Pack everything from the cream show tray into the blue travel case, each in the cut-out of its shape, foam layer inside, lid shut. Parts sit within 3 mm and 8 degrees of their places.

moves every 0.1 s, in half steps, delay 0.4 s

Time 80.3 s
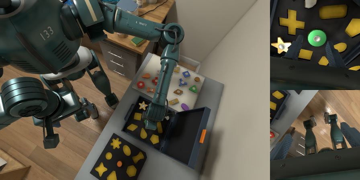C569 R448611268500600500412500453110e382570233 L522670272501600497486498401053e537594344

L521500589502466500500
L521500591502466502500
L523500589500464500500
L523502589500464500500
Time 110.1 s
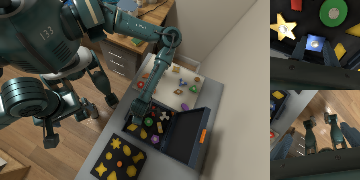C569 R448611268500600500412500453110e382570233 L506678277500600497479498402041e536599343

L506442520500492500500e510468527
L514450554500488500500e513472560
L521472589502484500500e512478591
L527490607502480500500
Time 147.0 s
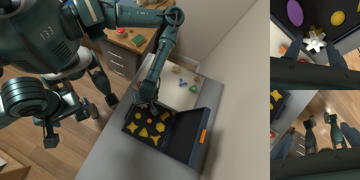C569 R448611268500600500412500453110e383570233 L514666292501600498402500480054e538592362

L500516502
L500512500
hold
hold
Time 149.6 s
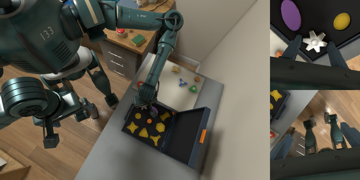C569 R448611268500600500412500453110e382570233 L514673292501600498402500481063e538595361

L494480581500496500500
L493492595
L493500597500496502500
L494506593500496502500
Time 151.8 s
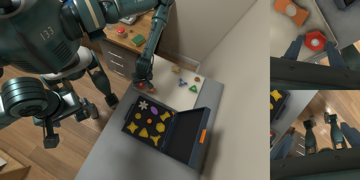C569 R448611268500600500412500453110e383570233 L512679327501600498403500475054e532589392

L500498498500500500460
L500500500500500500460
L500500500500500500460
L500500500500500500490
L500500500500500500490
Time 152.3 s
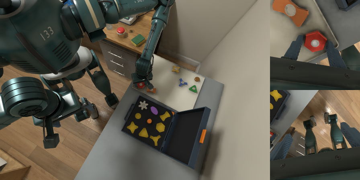C569 R448611268500600500412500453110e383570233 L512679327501600498403500475049e532589392

L500484500500498500490
L500454498500496500500
L508434481500490500500
L518434455502484500500
L526452430502480500500
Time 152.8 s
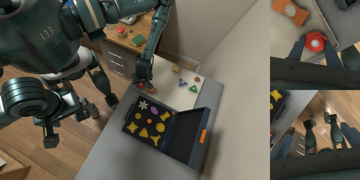C569 R448611268500600500412500453110e383570233 L512679327501600498403500475044e532589391

L532476413500480500500e531510427
L536492405500480500500
L538498404500480500500
L536502404498478500500
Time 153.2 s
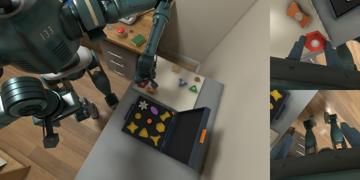C569 R448611268500600500412500453110e382570233 L515666320501600498406500466044e532587392

L536500404498478498500
L536500405500480498500
L536500404498480500500
L536500405498480500500e493506412
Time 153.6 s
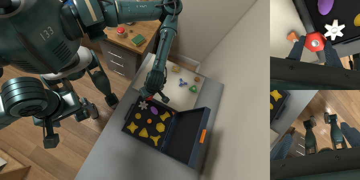C569 R448611268500600500412500453110e383570233 L523664299500600499412499452044e537590374

L536500405498480500500e488504415
L533504417498482498500e485506423
L524512440498488498500
L514512464498492500500
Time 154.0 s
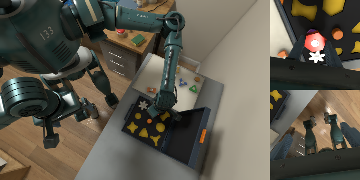C569 R448611268500600500412500453110e383570233 L530664278500600498421499438044e538593355

L507506487
hold
hold
hold
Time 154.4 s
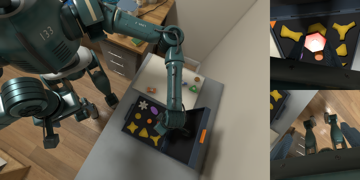C569 R448611268500600500412500453110e383570233 L536665263500600498429499430044e535594338

L502516498
L503532497
L500532498
L500522498
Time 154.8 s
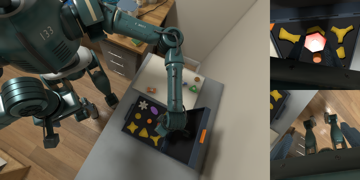C569 R448611268500600500412500453110e383570233 L537666262500600498430499429044e535595337

L500514500
L500512500
hold
hold
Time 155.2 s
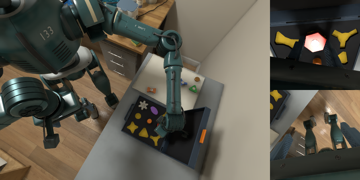C569 R448611268500600500412500453110e382570233 L537671261500600498430499429044e534597336

hold
L500500500500500500510
hold
hold
hold
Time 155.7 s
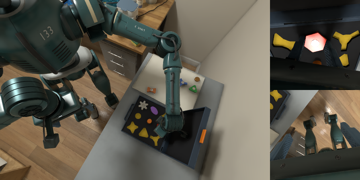C569 R448611268500600500412500453110e382570233 L537673261501600498430499429044e534598335

L503486505
L505460513500498500500
L514452538500496500500
L527470570500494500500
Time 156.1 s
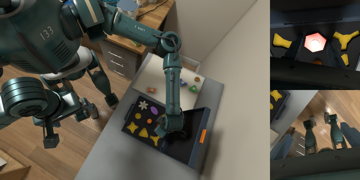C569 R448611268500600500412500453110e382570233 L537673261501600498430499429054e534598335

L539488591500490500500e519478588
L544496596500490500500
L549498593502490500500
L556500588502490500500
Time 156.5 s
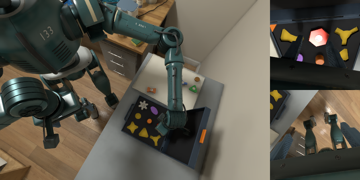C569 R448611268500600500412500453110e382570233 L539667265501600498431499428054e536595340

L566502582500490500500
L573502576500490500500
L581500569502492500500
L585500560502492500500
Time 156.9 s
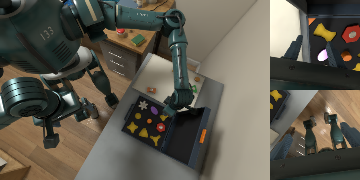C569 R448611268500600500412500453110e382570233 L548665286501600498436499423054e539592360

L588500557500490500500
L591500553500490500500
L593502552500490500500
L591508549500490498500e503502478
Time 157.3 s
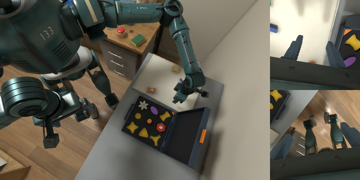C569 R448611268500600500412500453110e382570233 L564665303502600498442499419054e538591372

L575520541500492498500
L546534525500494498500
L522534511
L507516504
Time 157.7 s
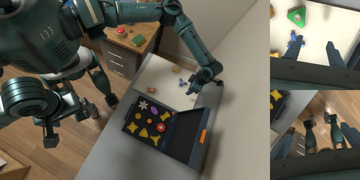C569 R448611268500600500412500453110e382570233 L584665315501600499448499415054e537592372

hold
hold
hold
L500520498
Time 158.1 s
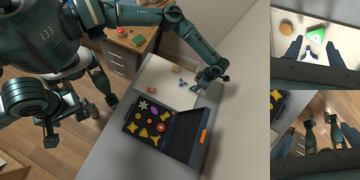C569 R448611268500600500412500453110e382570233 L596671322502600499452500412054e538594367

L500536498
L500538500
L500528500
L500514500
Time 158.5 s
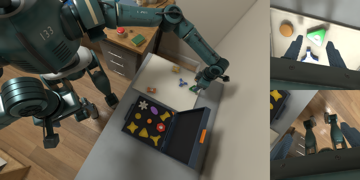C569 R448611268500600500412500453110e382570233 L596671322502600499452500412054e538594367

hold
L500500500
hold
L500500500500500500460
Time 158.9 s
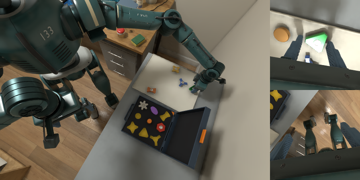C569 R448611268500600500412500453110e383570233 L596679322502600499452500412054e538597364

L500500500500500500460
L500500500500500500460
L500500500500500500460
L500494500500500500490
L498468500500498500490
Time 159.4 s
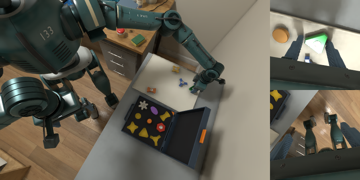C569 R448611268500600500412500453110e382570233 L596679322502600499452500412048e538598364

L493440496500498500490
L471430485500496500500
L443438469500492502500
L423462458500492502500
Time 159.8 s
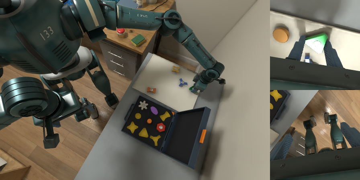C569 R448611268500600500412500453110e382570233 L596678322502600499452500412043e538597364

L414486452500492502500e498488518
L411498451500492500500e501488506
L409500449500492500500
L409500447500492502500
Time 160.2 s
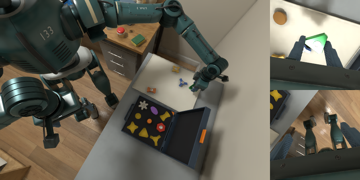C569 R448611268500600500412500453110e383570233 L587664317502600499456500410043e538592372

L412502443500492502500
L416502438500492502500
L418500436500492500500
L421498433500492500500
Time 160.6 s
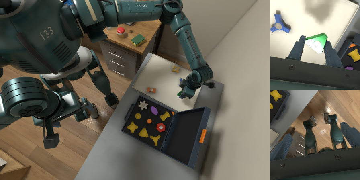C569 R448611268500600500412500453110e383570233 L568663305502600498461499408043e537589374

L423500432500492502500
L426500428500492502500e499504430
L427500424500492500500
L429500423500492500500
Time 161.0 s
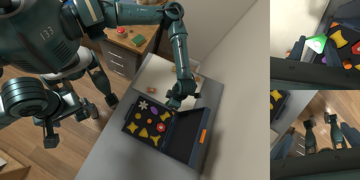C569 R448611268500600500412500453110e383570233 L549664291502600498467499406043e538591367

L431500423500494500500
L433500424500494500500
L434502428498492500500e477504421
L448508441498494500500
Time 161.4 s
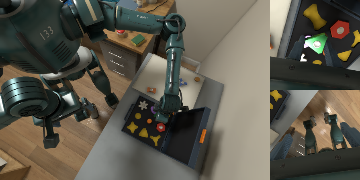C569 R448611268500600500412500453110e383570233 L532664275501600498473498404043e538592352

L466510460
L484508482500498502500
L495504495
hold
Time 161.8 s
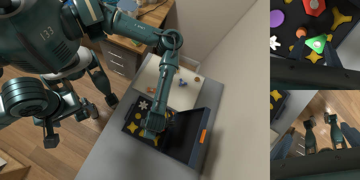C569 R448611268500600500412500453110e383570233 L518664259501600498479498402043e534595334

hold
L502504498
L507510497
L504518499
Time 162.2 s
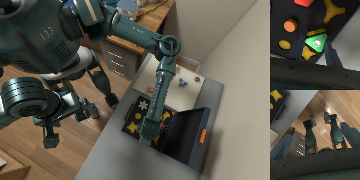C569 R448611268500600500412500453110e383570233 L514666255500600498480498402043e532596328

L500520500
L500520500
L500518500
L500516500
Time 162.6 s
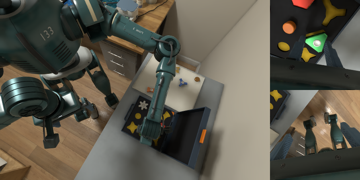C569 R448611268500600500412500453110e382570233 L515667255500600498480498402043e531596328

L500514500
hold
L502512502
hold
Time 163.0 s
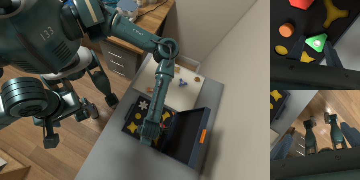C569 R448611268500600500412500453110e382570233 L515671255500600498480498402043e531598328

hold
L502504502
L502496502
L502488502
L502484500
